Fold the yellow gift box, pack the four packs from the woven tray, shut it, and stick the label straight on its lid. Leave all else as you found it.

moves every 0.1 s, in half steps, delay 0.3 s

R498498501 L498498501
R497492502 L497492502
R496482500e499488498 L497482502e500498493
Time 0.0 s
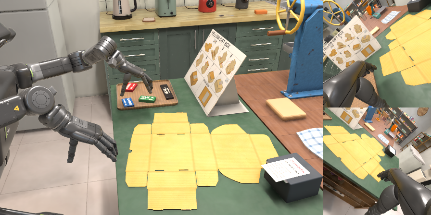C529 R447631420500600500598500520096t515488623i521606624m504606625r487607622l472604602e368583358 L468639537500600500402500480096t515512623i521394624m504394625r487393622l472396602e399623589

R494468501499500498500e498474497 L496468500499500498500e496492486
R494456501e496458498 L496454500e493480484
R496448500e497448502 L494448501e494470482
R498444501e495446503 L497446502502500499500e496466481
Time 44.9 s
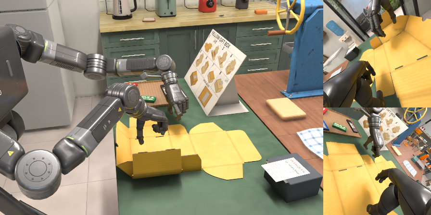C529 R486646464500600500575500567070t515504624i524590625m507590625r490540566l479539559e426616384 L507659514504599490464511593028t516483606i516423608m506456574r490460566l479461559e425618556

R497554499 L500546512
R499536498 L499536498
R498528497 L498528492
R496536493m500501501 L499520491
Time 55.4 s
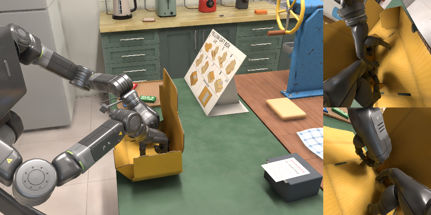C529 R487666466501600500574499567068t514507625i524589625m506590625r490540566l478539560e422624388 L484663490525595517438502578000t513464607i519451609m507455559r490457554l478458550e409632559

R499390498505500492500t498504500m500498500 L498526508
R498398492504500495500
R497410479503498493500t498503500m500498500
R492428456503498493500
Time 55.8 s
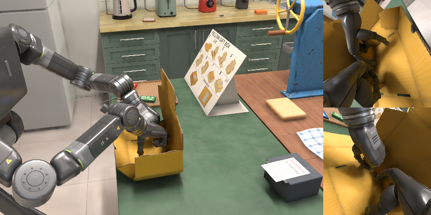C529 R486657465504600502574496567076t518500625i524589625m506592626r490540566l478539560e422622385 L485663490525595517438502578000t514464607i519451609m507455559r490457554l478458550e409632559

R489444430503498493500e482476431
R485460411501498495500
R484468403503498493500
R486478399504498495500
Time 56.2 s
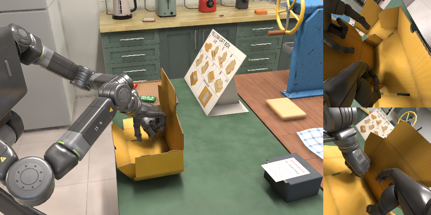C529 R485638460509599504573490567071t515504625i524589625m506589626r490540566l478539560e424616379 L484663490525595518438502578000t514464607i519451609m507455559r490457554l478458550e409632559

R490486397504498495500
R494494396503498493500
R496502395501500495500
R493510406502502492500
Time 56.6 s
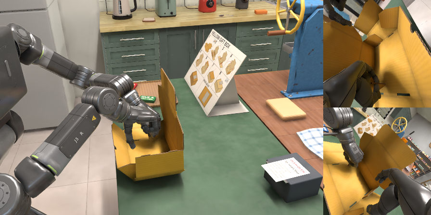C529 R482630440514599507572485568070t515504625i524589625m506589626r490540566l478539560e415613361 L485663490525595518438502578000t514464607i519451609m507455559r490457554l478458550e409632559

R487518424506504487500
R480532454509510480500
R472544480511516475500
R467550499511516472500
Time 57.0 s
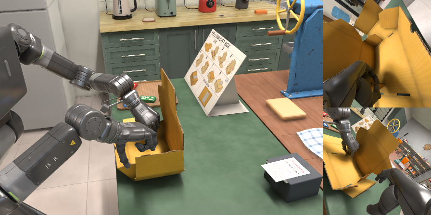C529 R480630418520598509571479567070t515504625i524589625m506589626r490540566l478539560e400610346 L485663490525595518437502578000t514464607i519451609m507455559r490457554l478458550e409632559

R465552504512516470500
R469544514511514475500
R477534528507510484500
R487520540502506492500
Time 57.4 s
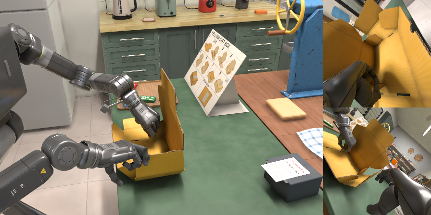C529 R474638412538592514572462558070t515504625i524589625m506589626r490540566l478539560e382614339 L485663490525595518437502578000t514464607i519451609m507455559r490457554l478458550e409632559

R491508552501504497500
R490498557
R489496560500502500500
R489500560
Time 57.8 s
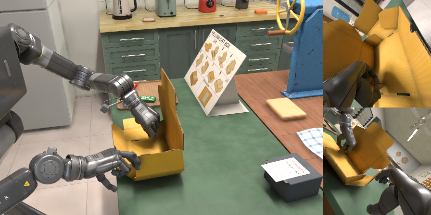C529 R469645416551585516570449551070t515504625i524589625m506589626r490540566l478539560e372625343 L484663490525595518438502578000t514464607i519451609m507455559r490457554l478458550e409632559

R490508562500502500500
R492512561
R490516562500502500500i501501500
R488518547
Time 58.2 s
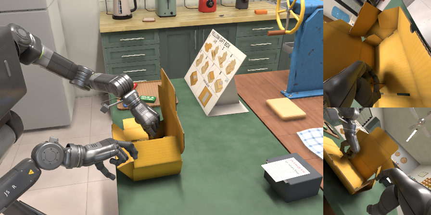C529 R466645428552584515570448549070t515504625i523589625m506589626r490540566l478539560e374635352 L484663490525595518438502578000t514464607i519451609m507455559r490457554l478458550e409632559

R485522525502500499500
R506520515502500496500
R543510514504500495500
R561504517502498499500i501496501
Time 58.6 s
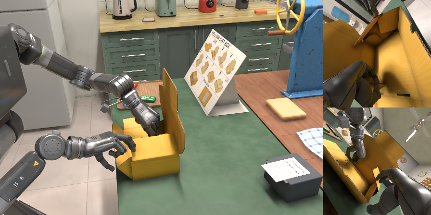C529 R463647440552584515571448548071t515504625i523590625m506589626r490540566l478539560e374644363 L485663490525595518437502578000t514464607i519451609m507455559r490457554l478458550e409632559

R554502517498496504500
R537502515491496512500i501497501
R524506516484498521500t501504500
R517514518480500528500t501506500i501497500e573478517
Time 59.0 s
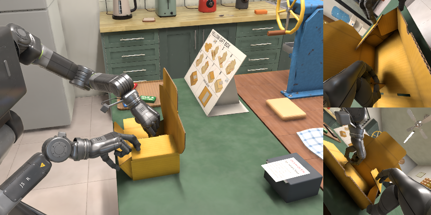C529 R469649443555582517569444546072t515503624i524591625m506589626r490540566l478539560e376645367 L485663490525595518437502578000t514464607i519451609m507455559r490457554l478458550e409632559

R515522517475502533500t501507500i502496500
R513530513476504538500i503494500
R512542509475504540500i505492501
R512554505470502543500t500500501i506492501
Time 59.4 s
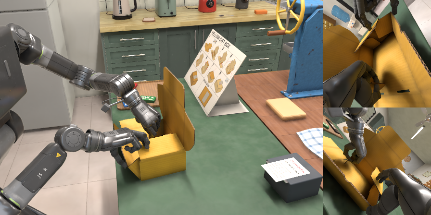C529 R474648445546588511574456551075t515501624i521593625m506589626r490540566l478539560e389642369 L485663491524596518437502577000t514464607i519451609m507455559r490457555l478458551e409632559

R513568502468500547500t500498500i506492502
R510504501500500500500i507493503 L510504501500500500500
R506508499504500495500
Ri506496502
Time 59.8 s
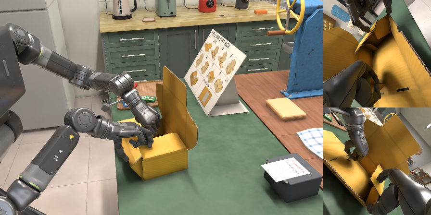C529 R475646447530595499581475553069t515506624i520591623m506589626r490540566l478539560e402637375 L484663492524596518437501577000t514464607i519451609m507455559r490456555l478458551e409631559

Ri502499501
Ri502501500
Ri501501500
Ri501502500
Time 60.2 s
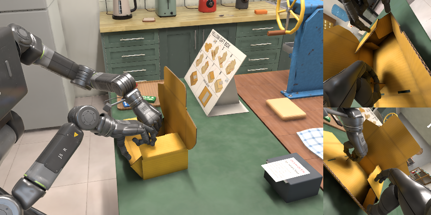C529 R478645447531595500581473553067t515504624i526584626m506589626r490540566l478539560e402637375 L486663492524595518436501577000t514464607i520451609m507455559r490457555l478458551e410631560

Ri501502500 L498506497
Ri501503500 B500499501
R497512499498500504500i501503500 L498506497499502503500 B500498502
R496510500498502504500i501504500 B501496504
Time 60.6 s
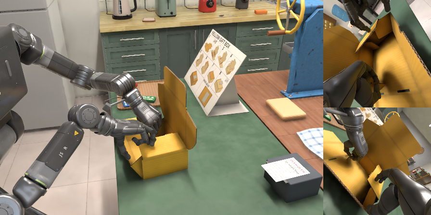C529 R477645447530595499581475553068t515504624i525586626m506589626r490540566l478539560e403637375 L486663492524595518436502577000t514464607i520451609m507455559r490456556l478458551e409631560

R496510500 L498506497499504503500 B501495506
R497510499498502504500i501504499 L500506496 B501493508
R496510500498504504500 L500506496498504501500 B502492510
R494510501498506504500i501504499 L500506496498506501500 B502491511
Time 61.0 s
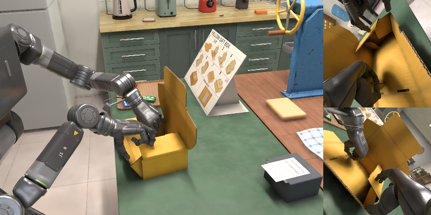C529 R477645447530595499581475553069t515504624i524587626m506589626r490540566l478539560e403637375 L486663492524595518436501577000t514464607i520451609m507455559r490456556l478458551e409631559

R494508501 L500506496499506503500 B502490513
R493508500498504504500 L501506497499506503500 B502488514
R493508500499506503500 L501506497498506501500 B503487515
R493508500498508501500 L501506497498508501500 B503486516
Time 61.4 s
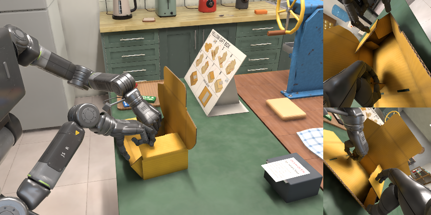C529 R477645447529596498581476553070t515504624i524589625m506589626r490540566l478539560e406638374 L486663492524595518437502577000t514464607i520451609m507455559r490456556l478458551e407631558

R491508501497508502500i502501501 L501506497499508503500 B503486517
R492506502498508504500 L501506497499508503500 B503486518
R492508502498506504500 L502506496499508503500 B504485518
R492508502499506503500 L503506498498508501500 B504484519
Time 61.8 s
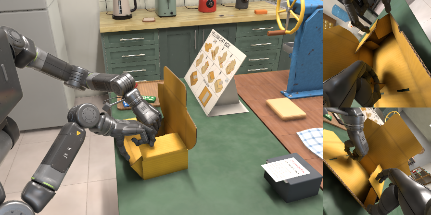C529 R477645447530595498581475553070t515504624i524590625m506589626r490540566l478539560e410639372 L486663492524595518437501577000t514464607i520451609m507455559r490456556l478458551e404630555

R491508501499508503500 L503506498498508501500 B503484519
R491508501498508504500i502500500 L502506499499508503500 B503484520
R489508502497508502500 L502506499499510503500 B504483520
R490508503498508504500i501499500 L503506498498510501500 B504484519
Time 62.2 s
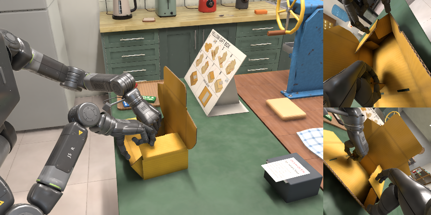C529 R477645448530595499581475553070t515504624i524590626m506589626r490540566l478539560e416640371 L486663493524595518436502577000t514464607i520451609m507455559r490456556l478458551e401629551

R490508503498508504500 L503506498498508501500 B503484519
R490508503498506504500i501499500 L503506501499508503500 B503485518
R489508502498506501500 L503506501499508503500 B503485518
R491508501499506503500i502498500 L503506501498508501500 B503486517
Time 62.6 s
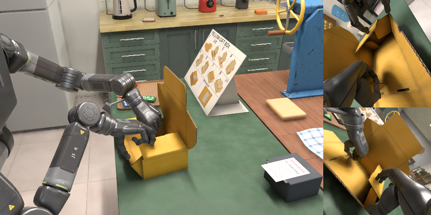C529 R477645448529596499582476553070t515504624i524590625m506589626r490540566l478539560e421642369 L486663493524595518437501577000t514464607i520451609m507455559r490456555l478458551e397628547

R492508502498506504500 L502506499498506501500 B503487516
R492506502497506502500 L502506499499506503500 B503487515
R492506502497506502500i502497501 L503506501499506503500 B502488513
R494506501498504504500 L503506501498506501500 B502490512
